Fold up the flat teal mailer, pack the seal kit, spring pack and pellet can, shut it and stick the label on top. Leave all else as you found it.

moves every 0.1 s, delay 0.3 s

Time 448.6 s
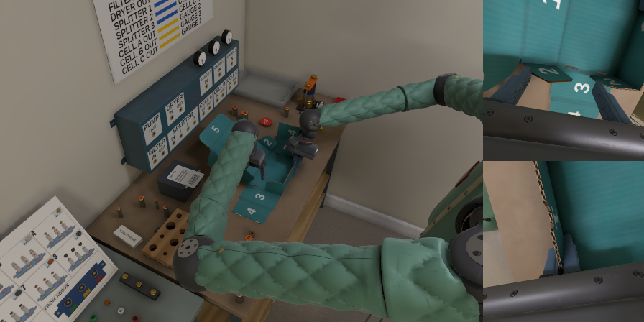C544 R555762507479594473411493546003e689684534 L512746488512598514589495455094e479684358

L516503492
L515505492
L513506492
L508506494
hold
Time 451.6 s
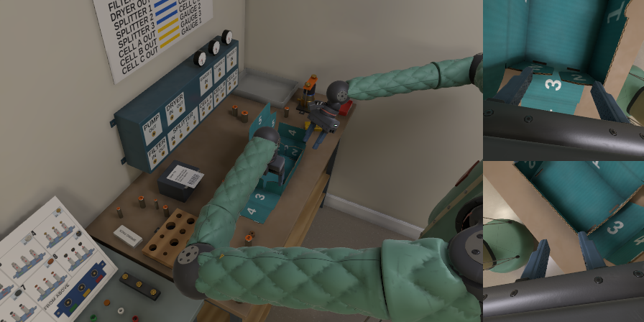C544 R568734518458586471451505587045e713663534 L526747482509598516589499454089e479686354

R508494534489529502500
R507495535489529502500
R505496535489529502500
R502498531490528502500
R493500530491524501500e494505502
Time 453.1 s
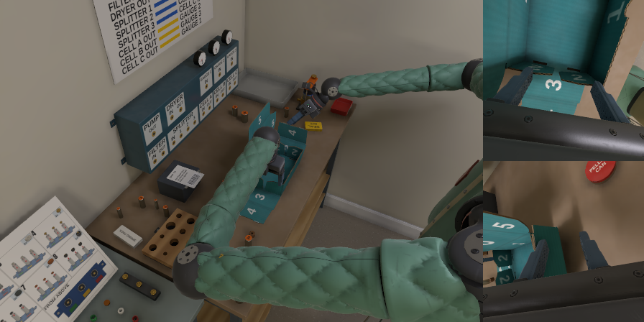C544 R553741555431571490540550577059e711668533 L526747482509598516589499454089e479686354

R485504469493500504485e489516497
R486496471501500500500e488504503
R487491473507500497477e487498505
R490495477511500494500e485496506
R492502482515499492500
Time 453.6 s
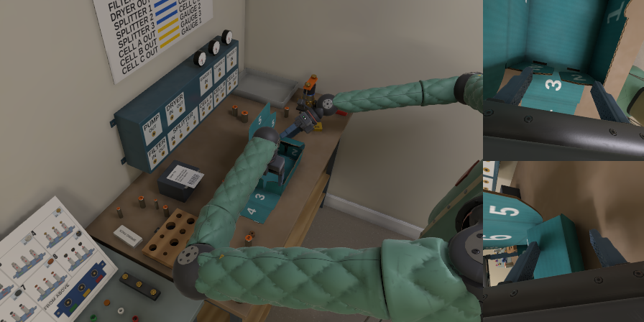C544 R545747540423559476534570563077e707680530 L526747482509598516589499454089e479686354

R494506486519499490497
R496507491521500489491
R499507496522500489500
R499507496520499490490
R500509498517499491490
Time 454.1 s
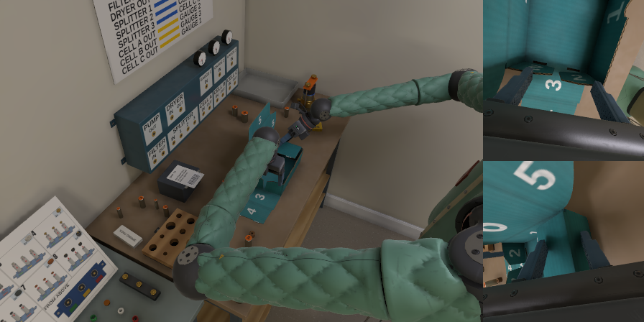C544 R541747531433574494542544579046e701678533 L526747482509598516589499454089e479686354

R501511498514500492490
R501513500511500494500
R501514500508499495490
R502514501504499496500
R502517500501499498490 L500512498499500501497
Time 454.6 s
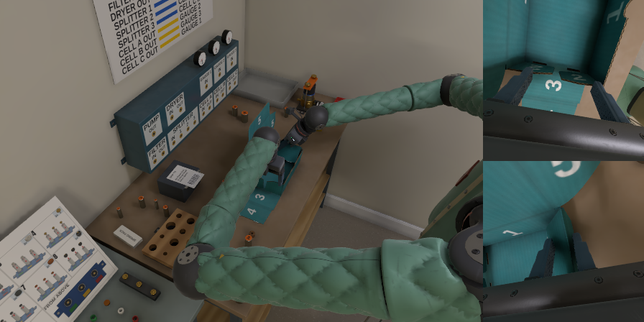C544 R541751532446581523547507588028e694683533 L526747482509598516589499454089e479686354

R502518501
R501517499499500499492 L500513498500500502492
R501513500
L499514498499500501500
hold
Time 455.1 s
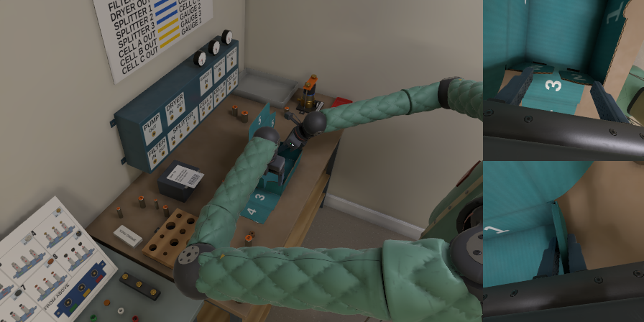C544 R542755534449582527546500589010e692686532 L526747482509598516589499454082e479686354

hold
hold
hold
hold
R501510499
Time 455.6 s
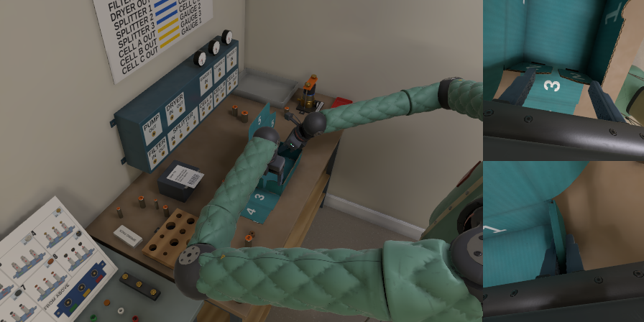C544 R542756534449582527546500589009e692686532 L527747482510598516588498453081e479686355

R502512500
R502513500
R502514500
R503514500
R503514499
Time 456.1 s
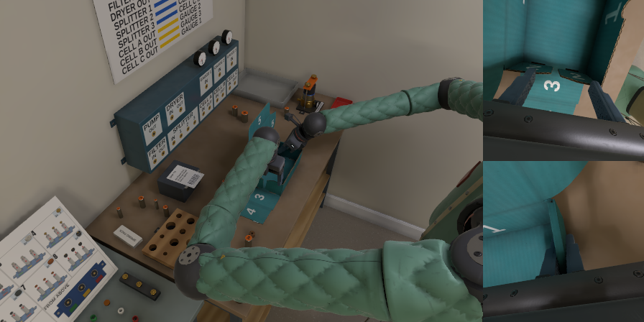C544 R542757534448581527546500589009e692686532 L527747482510598516588498453081e479686355

R503514499
R503514499
R503514499
hold
R503513499499501499500
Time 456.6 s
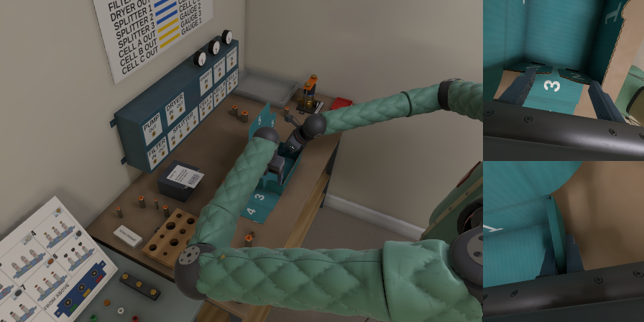C544 R542758534448581527546500589009e692687531 L527747482510598516588498453081e479686355

hold
hold
hold
hold
R503514499e497504499
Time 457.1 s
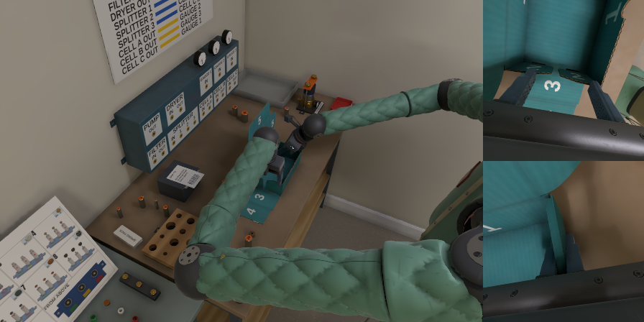C544 R542759534449582527546500589009e692687531 L526747482510598516588499453080e479686355

R504516499
R504517498
R504518498
hold
hold
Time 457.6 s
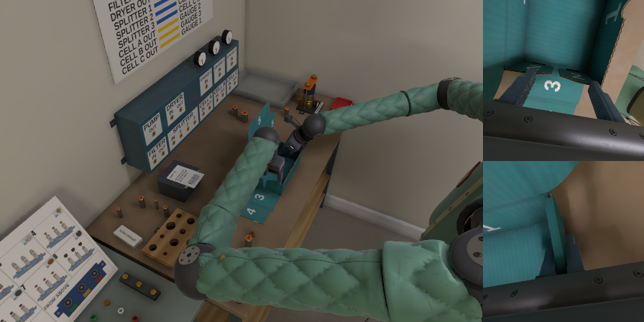C544 R542759534450582526546500589009e692686532 L526747482510598516588499453080e479686355

hold
hold
hold
R503513499 L499505497
R503512499 L499495496499499502460
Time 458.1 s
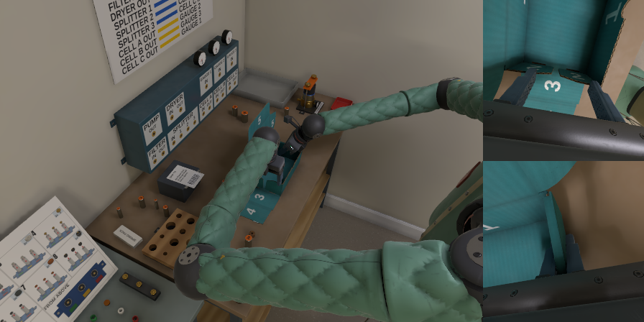C544 R542760534451583526546500589009e691686532 L526747482510598516588499453080e479686355

R502511499 L498479495500498502460
L496465492500495501460
L493472485498484500460e493490492
L491489481497474499460e497500488
L488500478496469498460e500508484
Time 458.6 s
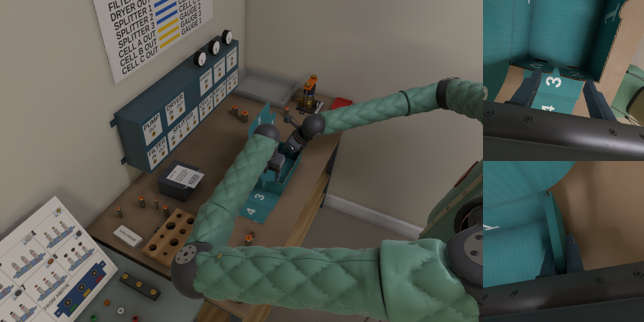C544 R542760534451583526546500589009e692686532 L525741481508598516590500456053e478685354

L486504476496469498500
L486505475496468499500
L486505475496468499500
L487504476497469499500
L486504476496469499500
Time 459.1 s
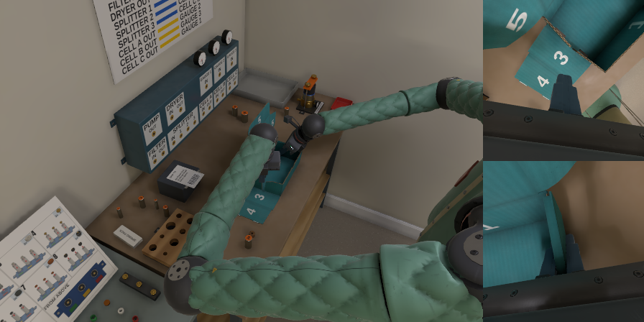C544 R542760534451583526546500589009e692686532 L519738470503599512600496506000e476685346

L487505475496469499500e502509484
L487504475496469499500e501507482
L487504475496469498500
L487503477497471499500
L491503482498478499500
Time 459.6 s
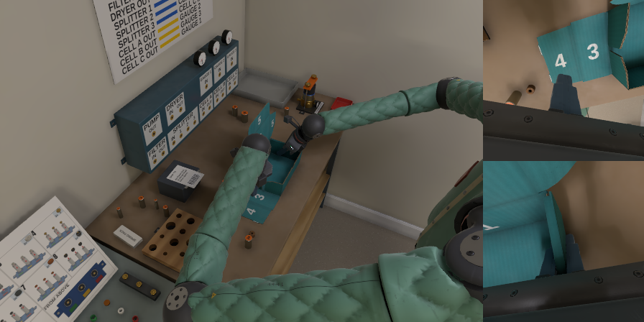C544 R542760534451583526546500589009e692686532 L511740457499600505579497562000e476691334

L495501489498486499500
L498501494499493500500
hold
hold
hold
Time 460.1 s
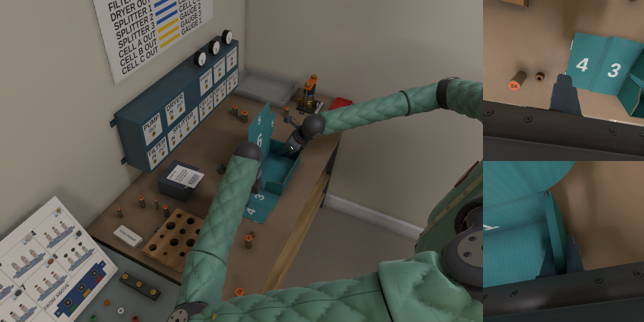C544 R542760534451583526546500589009e692686532 L506742448500600500547500588000e478695326

L499510499
L499522500
L499533500
L499537500500499500500e507512502
L500535499e507510502
L499526500
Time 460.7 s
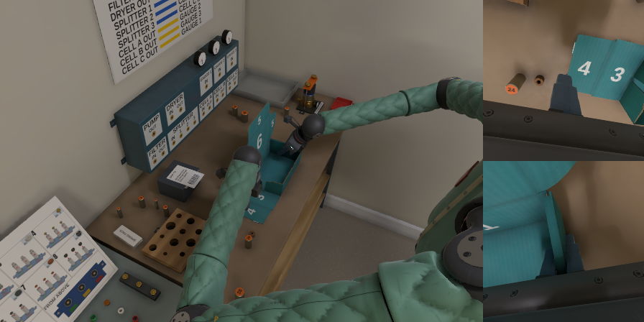C544 R542760534451583526546500589009e692686532 L506747448500600500546500589000e479697325

L500517499
L501510499
L502504504
L504502508
R502511499 L504502507
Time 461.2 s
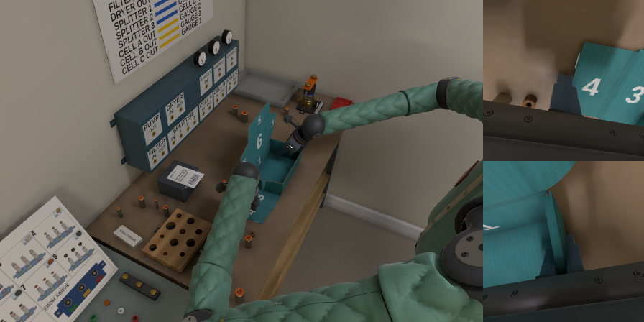C544 R542760534451583526546500589009e692686532 L505763448500600500546500589000e482702324

L503501504
L503495504
L503488505
L505481507
L507480509
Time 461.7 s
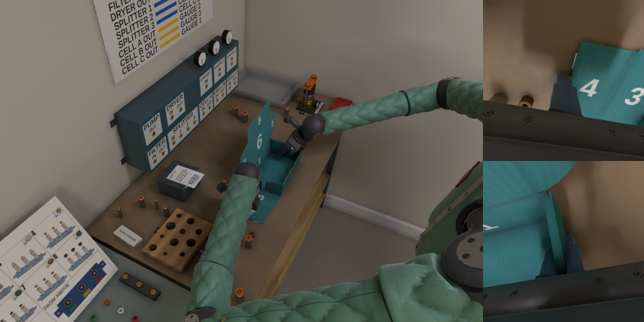C544 R542760534451583526546499589009e691686532 L506764449500600499545501589000e483703326

L507482510
L507484510
L502492499504500498500
L496502487507500497500e498501476
L494511484508500496500
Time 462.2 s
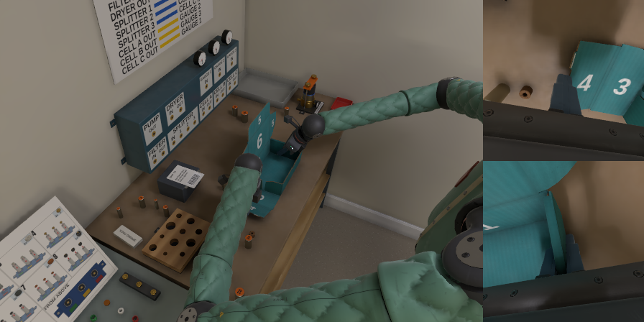C544 R543760534451583526546499589009e692686532 L507756452499600499545501589000e482701329

L495515489507500496500
L498516495505500497500
L501511501504500498500
L504504506503500499500
L505497509
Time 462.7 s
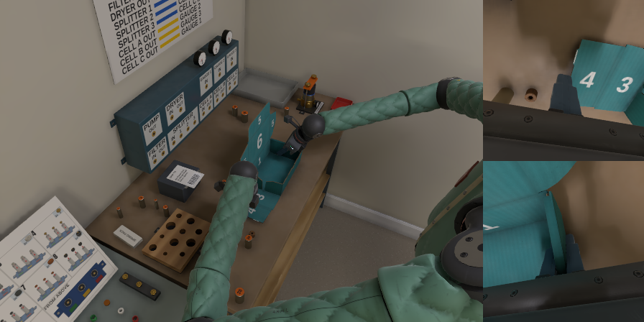C544 R543760534451583526546500589009e692686532 L505759448505600509545490589000e482702319

L505490510
L505487509
L505486509
L505485510
L507483512
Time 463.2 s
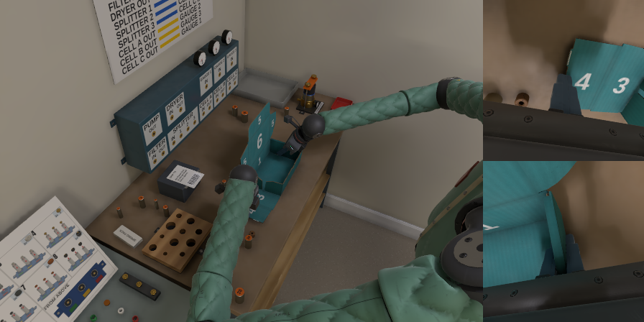C544 R543760534451583526546500589009e692686532 L507760452506599513545486588000e483704320

L509481515
L509480517e498493523
L508480517
L510480519
L511482521
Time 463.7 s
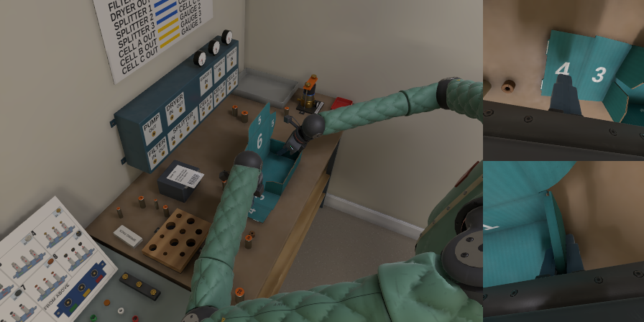C544 R543760534451583526546499589009e692686532 L511751459506599513545486588000e483703328

L512485522501501500500
L512488523502500499500
L514489527503500498500
L515492529504500498500
L516500532505500498500e511505526
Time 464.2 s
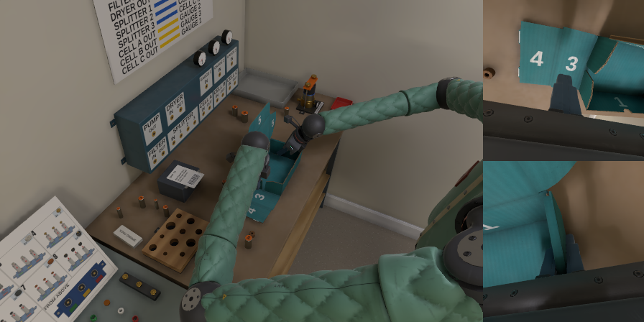C544 R543760534451583526546499589009e692686532 L516742470507599513545486588000e483700341

L517510533506500498500e514508525
L516518530e515510524
L513519521
L514502505499500501500
L518484491497500501500
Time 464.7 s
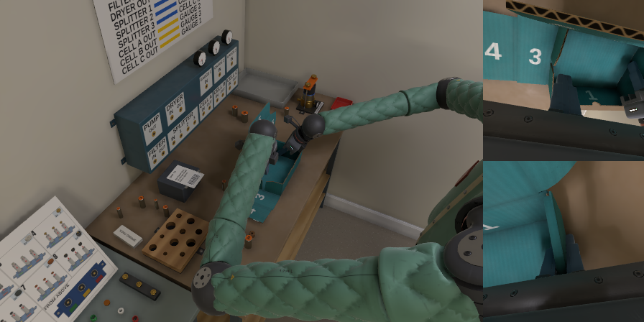C544 R543760534451583526546499589009e692686532 L525741487510597520545477587000e489702354

L524483483497500501500
L529491482498500501500
L532495482498500501500
L531496483498500501500e504503502
L520497489
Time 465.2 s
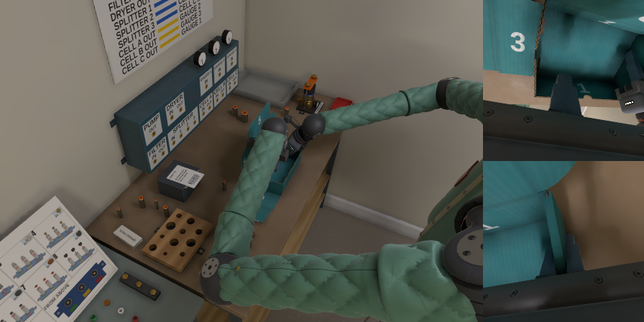C544 R543760534451583526546499589009e692686532 L535742489509598518545480587000e492704359

hold
hold
hold
hold
hold
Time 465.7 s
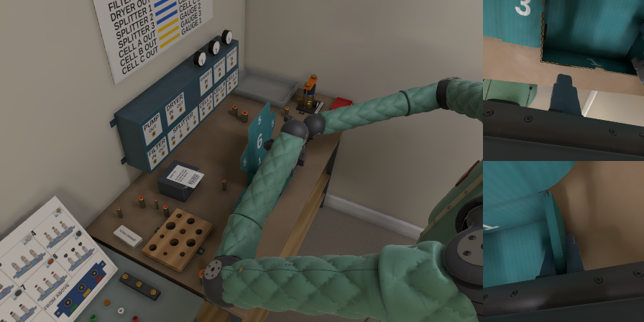C544 R543760534451583526546499589009e692686532 L547740482508598516545482588000e493706359

L492499492
L483498484
L471498473499500500500
L462499465
L457501462499500501500e482491459
